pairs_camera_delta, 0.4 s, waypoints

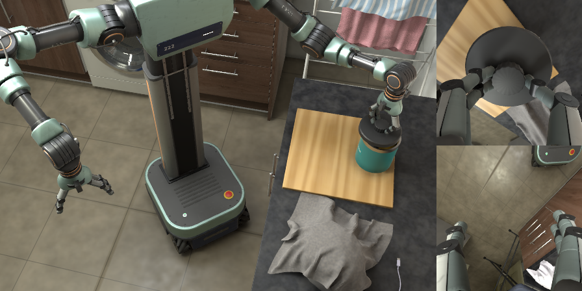R -383 152 1407, 3 60 80, 89 -38 26, 126, tips 0 -75 146, 12 74 147, -12 74 147. L 562 -71 1685, 2 60 80, 50 69 -53, 41, tips 0 29 145, 12 -29 147, -12 -29 147. Base. Camera 1525, -3 -60 -80

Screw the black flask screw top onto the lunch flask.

R: position x=+0 y=+1 z=+0 | L: position x=+12 y=+15 z=+11 rotation rx=+0.0 ry=-1.4 rz=-2.4 grip=-15 thumb thumb_x=+0 thumb_y=-15 thumb_z=-5 index index_x=+0 index_y=+13 index_z=-3 middle middle_x=+0 middle_y=+12 middle_z=-3 | base forward=+0 left=+0 turn_left=+0.0
